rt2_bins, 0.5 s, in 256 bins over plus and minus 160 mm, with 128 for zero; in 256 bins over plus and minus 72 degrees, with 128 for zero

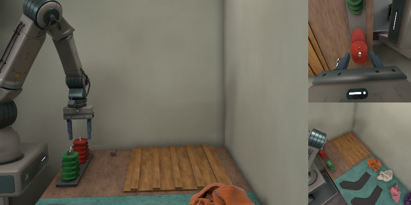R 297 219 105, -1 0 -100, -100 0 1, 61. Base. Camera 605 -1321 478, -1 99 -16, 100 0 -3

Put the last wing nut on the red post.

0 181 162 147 128 128 114 113 128 128 128
